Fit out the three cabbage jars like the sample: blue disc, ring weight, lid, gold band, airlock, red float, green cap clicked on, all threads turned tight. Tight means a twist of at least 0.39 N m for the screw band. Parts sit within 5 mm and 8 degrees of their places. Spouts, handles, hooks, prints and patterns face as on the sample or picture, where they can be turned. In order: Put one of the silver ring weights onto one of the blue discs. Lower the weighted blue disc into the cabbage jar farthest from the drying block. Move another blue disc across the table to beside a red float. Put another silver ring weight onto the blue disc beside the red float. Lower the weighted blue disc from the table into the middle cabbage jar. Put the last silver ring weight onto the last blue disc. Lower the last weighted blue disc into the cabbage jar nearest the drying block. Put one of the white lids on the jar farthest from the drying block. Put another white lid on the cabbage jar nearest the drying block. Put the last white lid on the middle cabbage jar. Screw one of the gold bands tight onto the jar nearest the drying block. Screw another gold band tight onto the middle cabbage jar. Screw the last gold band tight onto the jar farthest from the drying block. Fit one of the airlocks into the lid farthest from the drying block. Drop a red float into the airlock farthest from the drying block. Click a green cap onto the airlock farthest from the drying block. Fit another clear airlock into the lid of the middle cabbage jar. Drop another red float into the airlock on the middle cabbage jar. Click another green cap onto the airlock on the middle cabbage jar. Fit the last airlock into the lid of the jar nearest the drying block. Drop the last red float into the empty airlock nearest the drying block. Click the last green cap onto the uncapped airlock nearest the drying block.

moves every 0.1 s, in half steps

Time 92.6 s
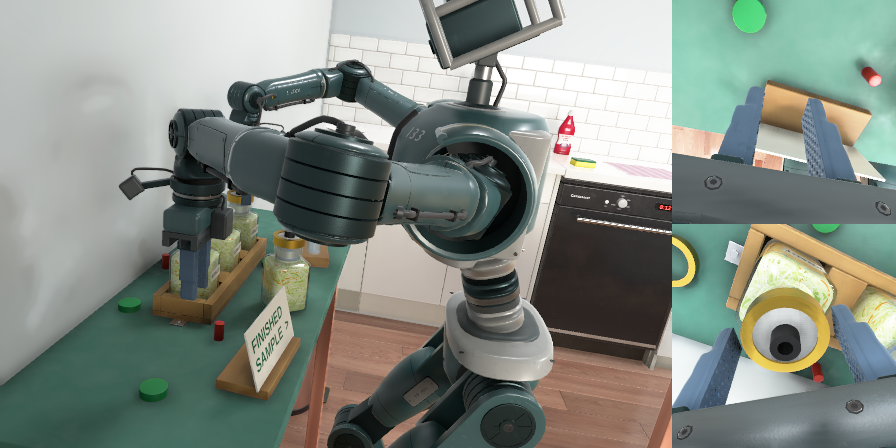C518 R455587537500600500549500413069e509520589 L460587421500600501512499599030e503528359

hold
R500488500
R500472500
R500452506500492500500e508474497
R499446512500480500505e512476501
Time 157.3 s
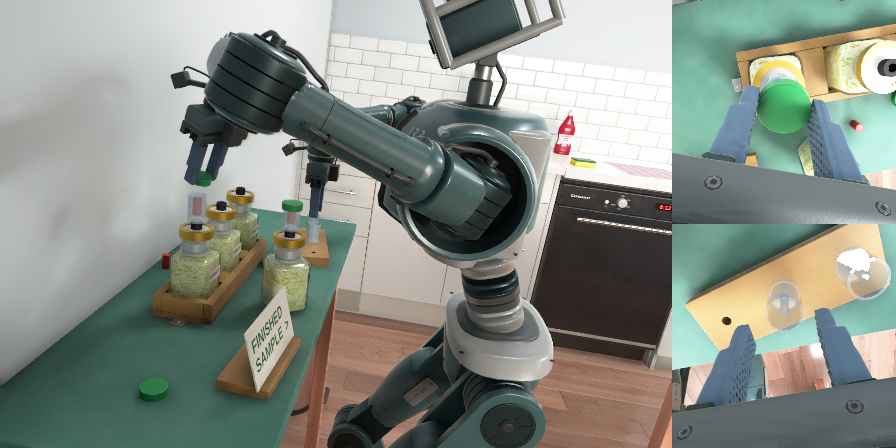C518 R497598563501600500512500599046e553539612 L447561475472595516550500587037e481512393

L500516500
L500530500
L498530500
L498518500
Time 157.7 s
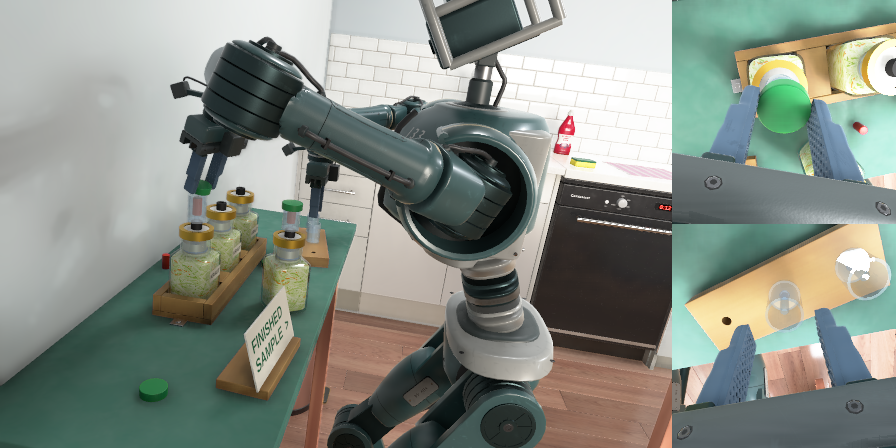C518 R497598563501600500512500599046e553539612 L447566475472595516550500587037e480514393

L496508502
L494504504
L494504504493500487500e494494522
L496506502486500477500
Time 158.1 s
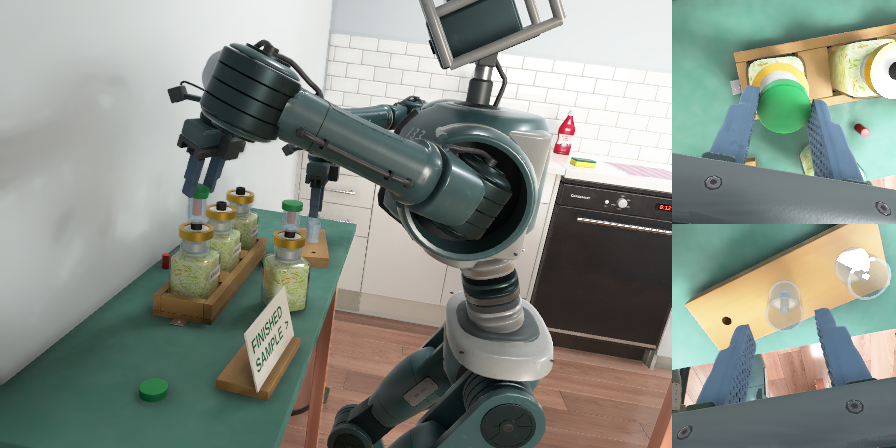C518 R497598563501600500512500599046e553539612 L446567475475596515550500587037e479514395

L498506502482500471500
L500508500482500471500
L500506500489500481500
hold
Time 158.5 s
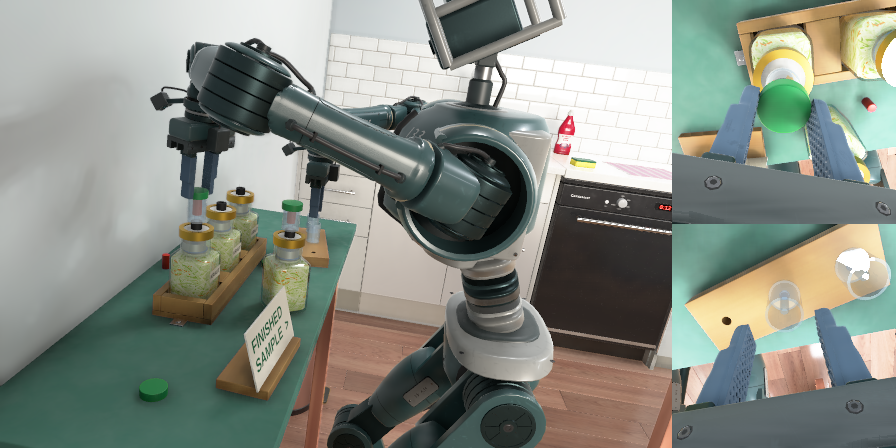C518 R497598563501600500512500599046e553539612 L446568476494600504550500587037e476515403

L500500500
hold
L500500500
L500506500
